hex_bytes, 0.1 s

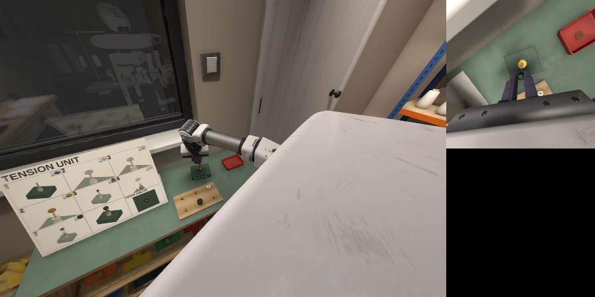R -122 489 520, -4 94 33, 99 0 13, 14. Base. Camera 608, 0 62 78, 100 0 0

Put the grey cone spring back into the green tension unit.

84B80E8197FE803808E6D800800800
